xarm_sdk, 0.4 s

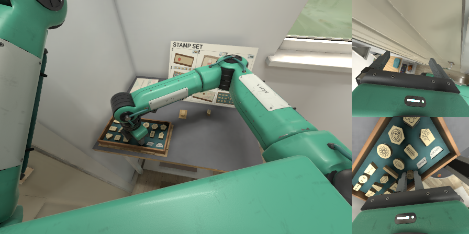R 409 82 39, -1 0 -100, -82 -58 1, 20. L 238 296 767, -39 76 -53, 68 -15 -72, 110. Base. Head -12 52. Camera 128 -16 530, 60 -13 -79, -21 -98 0
right.set_servo_cartesian([409.4, 81.9, 39.2, 179.7, 0.5, -54.8])
right.set_gripper_position(151)
left.set_servo_cartesian([237.7, 296.0, 767.0, -126.1, -27.1, 45.3])
left.set_gripper_position(850)
base.move(0.0, 0.0, 0.0)
head.move(-12.3, 52.0)

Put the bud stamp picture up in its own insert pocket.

right.set_servo_cartesian([408.9, 81.2, 35.0, 179.7, 0.5, -54.8])
right.set_gripper_position(106)
left.set_servo_cartesian([237.8, 296.0, 767.0, -126.2, -27.1, 45.3])
